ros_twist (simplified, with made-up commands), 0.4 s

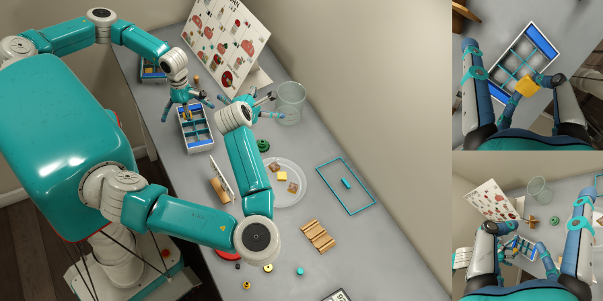R 475 -217 334, 66 40 -64, -56 -31 -77, 44, tips 0 -29 123, 91 0 113, 0 28 123, -91 0 113. L 418 29 103, -1 -25 -97, -42 -88 23, 26, tips 0 19 123, 89 0 115, 0 -20 123, -83 0 118. Base. Camera -82 -775 1272, 36 43 -83, 77 -63 1

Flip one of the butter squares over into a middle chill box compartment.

right_twist: {linear: {x: 0.035, y: -0.085, z: 0.000}, angular: {x: -0.52, y: -0.36, z: -0.30}}
right_gripper: {position: 0.044}
right_thumb: {thumb_x: 0.000, thumb_y: 0.000, thumb_z: 0.000}
right_index: {index_x: 0.000, index_y: 0.000, index_z: 0.000}
right_middle: {middle_x: 0.000, middle_y: 0.000, middle_z: 0.000}
right_ring: {ring_x: 0.000, ring_y: 0.000, ring_z: 0.000}
left_twist: {linear: {x: 0.001, y: 0.000, z: -0.055}, angular: {x: 0.54, y: 0.00, z: 0.05}}
left_gripper: {position: 0.012}
left_thumb: {thumb_x: 0.000, thumb_y: 0.000, thumb_z: 0.000}
left_index: {index_x: 0.000, index_y: 0.000, index_z: 0.000}
left_middle: {middle_x: 0.000, middle_y: 0.000, middle_z: 0.000}
left_ring: {ring_x: 0.000, ring_y: 0.000, ring_z: 0.000}
cmd_vel: {linear: {x: 0.000, y: 0.000}, angular: {z: 0.000}}
